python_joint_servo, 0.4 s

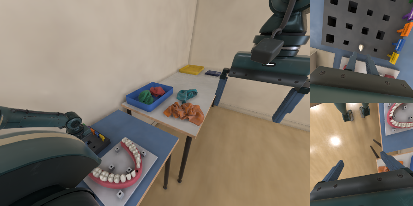R joints 125 11 -94 80 -56 98 -109, 417 6 493, 0 0 -100, 0 100 0, 110. L joints 61 109 -100 104 78 -53 -84, 203 608 117, -2 17 -99, 100 8 -1, 27. Torso joints 435. Base. Camera 103 52 646, 70 49 -52, 58 -82 0
right.servo_j([2.187, 0.187, -1.646, 1.398, -0.979, 1.714, -1.911])
right.gripper.move(0.110)
left.servo_j([1.068, 1.909, -1.743, 1.821, 1.364, -0.917, -1.464])
left.gripper.move(0.027)
torso.move(0.435)
base.move(0.000, 0.000, 0.000)

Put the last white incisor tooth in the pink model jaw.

left.servo_j([1.065, 1.915, -1.748, 1.767, 1.412, -0.891, -1.569])
